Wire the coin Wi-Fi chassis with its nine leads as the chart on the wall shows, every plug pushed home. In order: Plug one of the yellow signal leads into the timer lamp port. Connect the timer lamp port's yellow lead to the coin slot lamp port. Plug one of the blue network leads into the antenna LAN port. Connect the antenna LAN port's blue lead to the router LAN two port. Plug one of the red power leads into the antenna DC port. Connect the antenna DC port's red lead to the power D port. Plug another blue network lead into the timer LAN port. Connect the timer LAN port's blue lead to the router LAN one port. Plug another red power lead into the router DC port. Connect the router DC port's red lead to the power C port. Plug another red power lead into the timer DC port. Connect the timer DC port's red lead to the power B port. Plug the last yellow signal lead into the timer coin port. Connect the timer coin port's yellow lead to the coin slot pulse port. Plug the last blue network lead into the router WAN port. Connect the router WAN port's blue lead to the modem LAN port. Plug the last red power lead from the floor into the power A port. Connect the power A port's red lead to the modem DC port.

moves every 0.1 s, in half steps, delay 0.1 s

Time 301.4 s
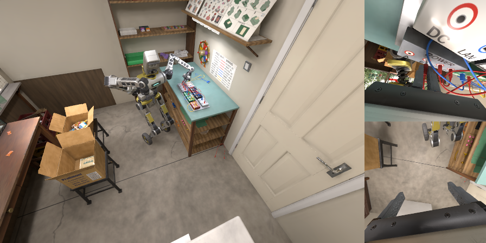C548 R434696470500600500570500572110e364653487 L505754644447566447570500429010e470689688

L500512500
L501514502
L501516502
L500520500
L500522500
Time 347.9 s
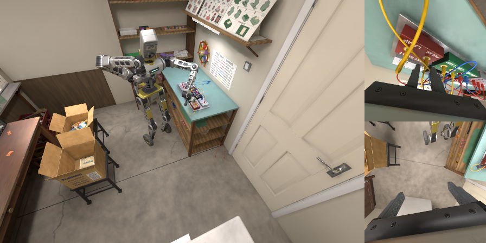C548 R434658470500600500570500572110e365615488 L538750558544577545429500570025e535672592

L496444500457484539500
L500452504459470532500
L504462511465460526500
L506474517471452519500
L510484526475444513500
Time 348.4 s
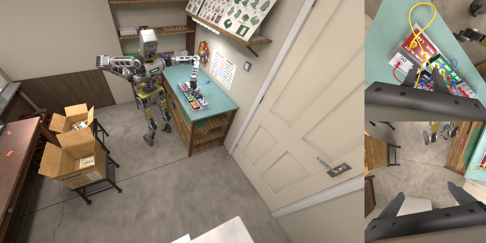C548 R434658470500600500570500572110e365615488 L537736559509599515415500553036e539665621

L518490542478442508500
L528494558479442506500
L535496570480442503500
L538498580478442499500
L540498585480442497500
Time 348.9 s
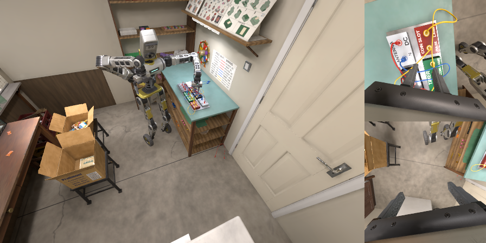C548 R434658470500600500570500572110e365615488 L544733572499600493400499501036e533667646

L545498592479442495500
L547498598480442492500
L548498602481442490500e418506577
L552500605483444489500e416510567
L552500606484444487500e420512555
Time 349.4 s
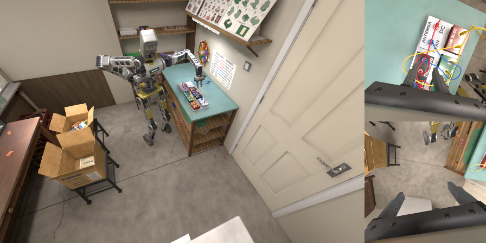C548 R434658470500600500570500572110e365615488 L556732598514596476415499447036e513668673

L554500610486442484500e425508545
L554502612487442483500e430508537
L554502612491442482500e443512525
L554500612492442479500
L552502611494442479500
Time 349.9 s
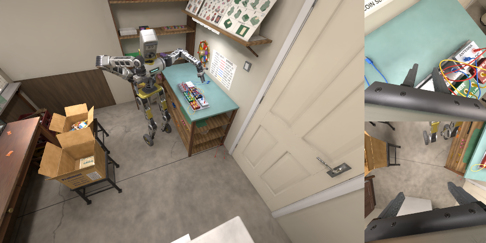C548 R434658470500600500570500572110e365615488 L571732629541589479456499410036e493671684

L550504607496442478500e479514506
L549506603499442479500e488520502
L548508600502440478500e501522497
L544512597504440477500
L542514589507442478500
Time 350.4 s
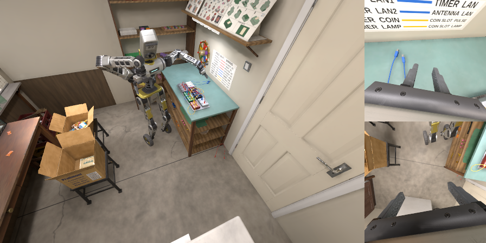C548 R434658470500600500570500572110e365615488 L586734661564576510516500401036e488676686

L536520579509442479500
L528528564512442481500e561496475
L519540546515442482500e591476458
L510556528515444484500e613460437
L507568519514450486500e628462408
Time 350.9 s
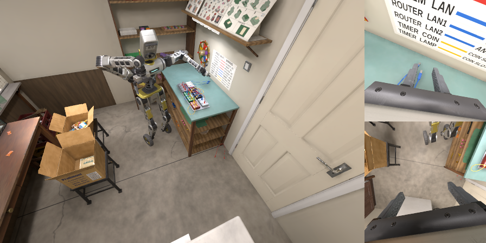C548 R433658470500600500570500572110e365615488 L593742678561563548562500421036e502676680

L503576509511462490500e612486394
L501570504506480493500e571512416
L497558499e537524450
L495530498
hold
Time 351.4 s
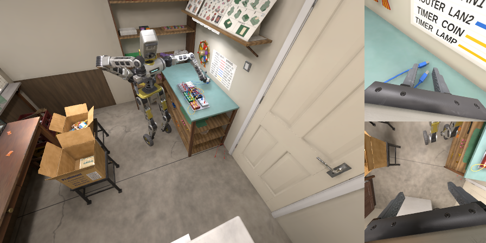C548 R434658470500600500570500572110e365615488 L594760681550553569581500441036e526674658

L499500498
hold
hold
L502514499
L503526501502502499500e510518481
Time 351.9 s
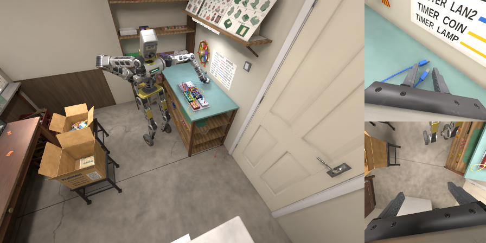C548 R434658470500600500570500572110e365615488 L594761681549554568581500442036e526674658

L503528501e507522485
L500526500e506522487
L499518498
L499512498
L500508500
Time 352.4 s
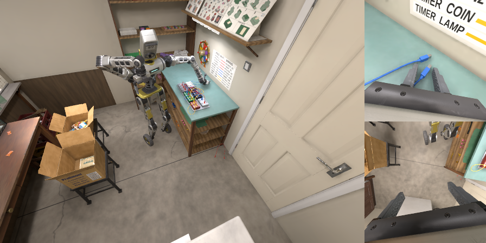C548 R434658470500600500570500572110e365615488 L595768681550553569581500441036e528679654

hold
hold
L500500500500500500463
hold
hold
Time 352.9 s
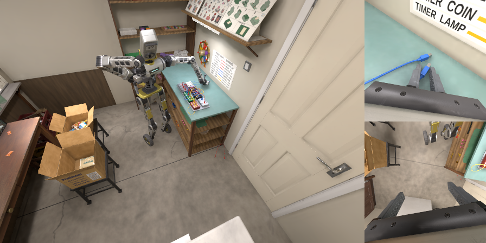C548 R434658470500600500570500572110e365615488 L595768681550553569581500441011e528679653

hold
hold
hold
L499470498498498501500
L497436497495496504500
L489414493488492509500
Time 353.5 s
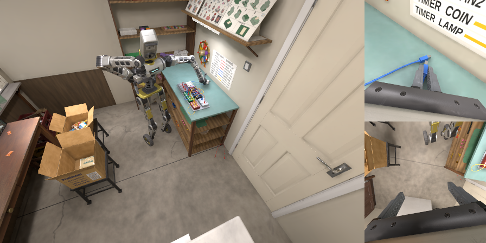C548 R434658470500600500570500572110e365615488 L595764681549554568581500442011e527678655

L482404487481486511500
L476398481476480515500
L469400473468476518500
L453416460461470521500
L439436446456468520500
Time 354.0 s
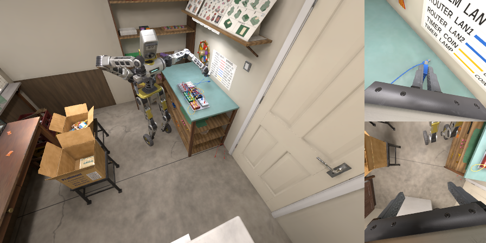C548 R434658470500600500570500572110e365615488 L588737675530575560590499456011e513669672

L431456434453466517500
L424474428451466516500
L419486426449466512500
L418494424448464511500
L420502423447466507500e448516528
